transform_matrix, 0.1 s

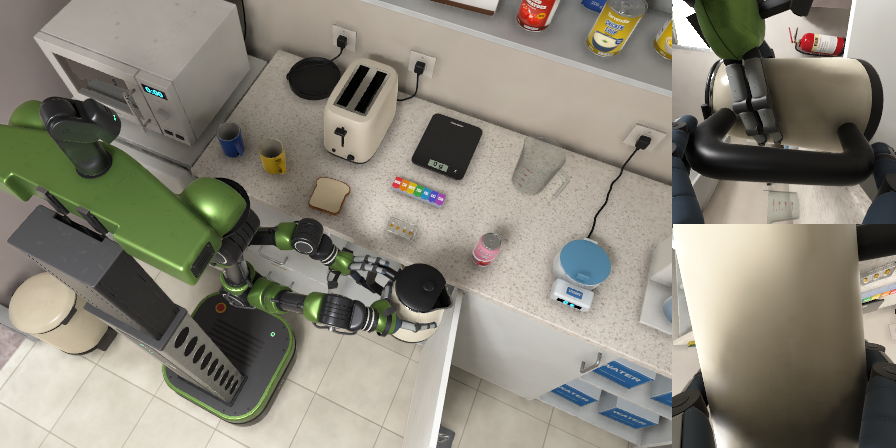R 230 -647 1151, 81 -43 -41, 49 87 7, 126, tips 0 -79 143, 12 77 144, -12 78 143. L 249 -545 1139, 4 -100 -8, -1 8 -100, 126, tips 0 96 131, 12 -92 135, -12 -93 134. Camera -250 -678 2430, 41 22 -88, 45 -89 -1
right matrix: -0.327 0.494 0.806 0.230 0.259 0.867 -0.426 -0.647 -0.909 0.069 -0.411 1.151; gripper: 0.126; thumb: 0.000 -0.079 0.143; index: 0.012 0.077 0.144; middle: -0.012 0.078 0.143
left matrix: -0.999 -0.006 0.037 0.249 -0.037 0.081 -0.996 -0.545 0.003 -0.997 -0.081 1.139; gripper: 0.126; thumb: 0.000 0.096 0.131; index: 0.012 -0.092 0.135; middle: -0.012 -0.093 0.134

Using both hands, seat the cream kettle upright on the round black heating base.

right matrix: -0.329 0.490 0.807 0.230 0.251 0.869 -0.426 -0.645 -0.911 0.062 -0.409 1.156; gripper: 0.125; thumb: 0.000 -0.051 0.151; index: 0.012 0.058 0.150; middle: -0.012 0.059 0.150
left matrix: -0.999 0.000 0.035 0.247 -0.035 0.068 -0.997 -0.547 -0.002 -0.998 -0.068 1.145; thumb: 0.000 0.090 0.135; index: 0.012 -0.091 0.135; middle: -0.012 -0.091 0.135
